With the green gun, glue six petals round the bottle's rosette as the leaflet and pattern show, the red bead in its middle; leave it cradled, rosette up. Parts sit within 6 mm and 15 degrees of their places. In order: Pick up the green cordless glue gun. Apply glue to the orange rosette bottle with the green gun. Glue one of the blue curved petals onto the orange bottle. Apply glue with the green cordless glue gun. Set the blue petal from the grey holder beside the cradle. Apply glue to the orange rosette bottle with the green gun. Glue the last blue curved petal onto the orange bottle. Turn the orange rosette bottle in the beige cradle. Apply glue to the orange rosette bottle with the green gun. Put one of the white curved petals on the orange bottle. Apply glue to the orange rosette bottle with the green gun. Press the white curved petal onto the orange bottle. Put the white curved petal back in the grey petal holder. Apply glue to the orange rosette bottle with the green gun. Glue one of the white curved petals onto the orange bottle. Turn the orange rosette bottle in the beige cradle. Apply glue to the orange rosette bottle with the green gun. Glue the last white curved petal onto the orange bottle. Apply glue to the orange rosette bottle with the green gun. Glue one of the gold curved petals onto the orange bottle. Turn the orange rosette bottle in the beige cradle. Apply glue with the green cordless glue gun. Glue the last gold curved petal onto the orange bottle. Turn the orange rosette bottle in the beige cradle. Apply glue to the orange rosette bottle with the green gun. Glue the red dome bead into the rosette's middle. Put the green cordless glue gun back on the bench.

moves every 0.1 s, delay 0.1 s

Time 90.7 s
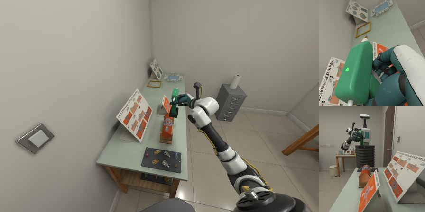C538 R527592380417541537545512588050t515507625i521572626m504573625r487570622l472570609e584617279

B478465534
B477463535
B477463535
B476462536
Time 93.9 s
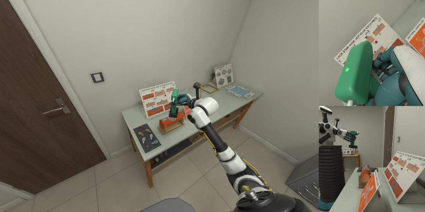C538 R526592380417541537545512588050t515507625i521572626m504573625r487570622l472570609e583617279

B484475524
B485476523
B486478521
B487480520
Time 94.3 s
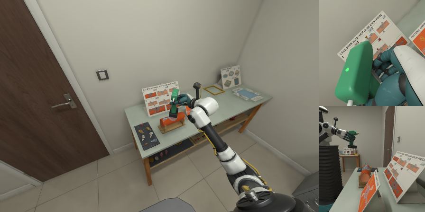C538 R526592380417541537545512588050t515507625i521572626m504573625r487570622l472570609e583617279

B488481519
B489482517
B490484515
B490486514
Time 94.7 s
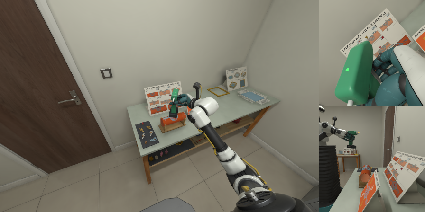C538 R526592380417541537545512588050t515507625i521572626m504573625r487570622l472570609e583617279

B492488512
B493489510
B494490509
B495492507
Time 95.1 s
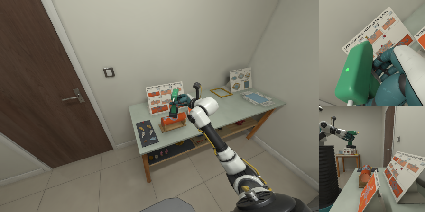C538 R526592380417541537545512588050t515507625i521572626m504573625r487570622l472570609e583617279

B496495505
B497497504
hold
hold
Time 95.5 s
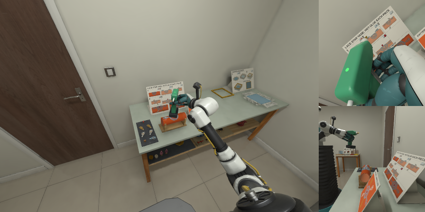C538 R526592380417541537545512588050t515507625i521572626m504573625r487570622l472570609e582617279

hold
hold
hold
hold
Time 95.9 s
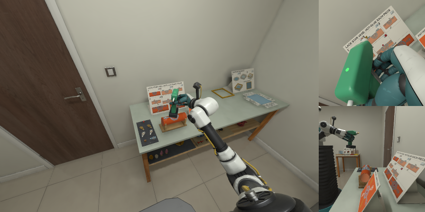C538 R527592380417541537545512588050t515507625i521572626m504573625r487570622l472570609e583617279

hold
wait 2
R499500499
R499505499e505504500
R499511499e505511500
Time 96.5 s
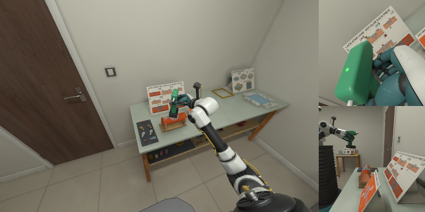C538 R527592380417541537545512588050t515507625i521572626m504573625r487570622l472570609e583617279

R499517499e505517501
R499519499e506519501
R499523499e506521499
R499525499e506522499
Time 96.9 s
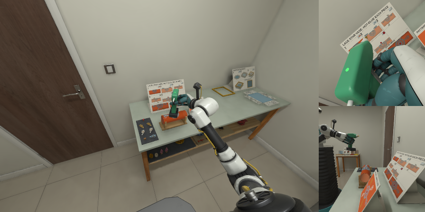C538 R527593379417541537545512588050t515507625i521572626m504573625r487570622l472570609e584617278

R499524499e506521500
R499523499e507521500
R499522499e507520501
R499521499e507519501
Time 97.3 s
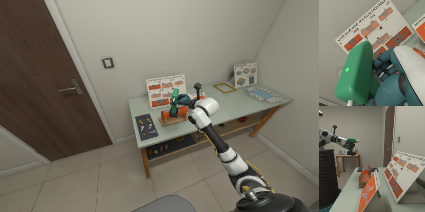C539 R528594377417541537545512588050t515507625i521572626m504573625r487570622l472570609e586617276

R499519499e508518502
R499520499499500500500e509517502
R499521498e509518501
R499520498e509517501
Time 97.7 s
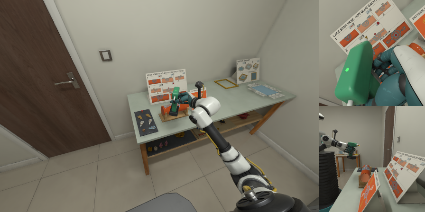C540 R529593375417541537545512588050t515507625i521572626m504573625r487570622l472570609e588615274

R499520499e509517500
R499520499e510516501
R499521499e511515501
R499521499e512515501
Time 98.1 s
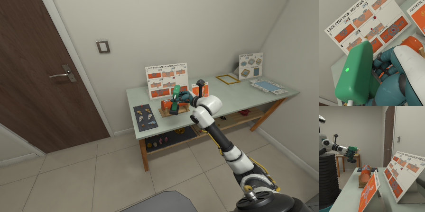C541 R530592372417542537545512588050t515507625i521572626m504573625r487570622l472570609e592613271

R499520499e512514501
R499519498e513512501
R499519498e513511501
R499518499e514509502
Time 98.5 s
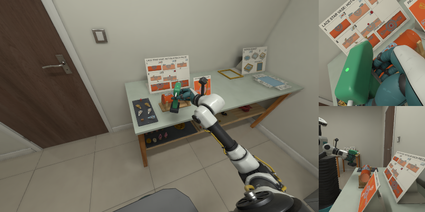C543 R531591367417542537546512588050t515507625i521572626m504573625r487570622l472570609e598609267

R499518499e515508502
R499518499e516506502
R499518499e518503502
R499515498e522496504
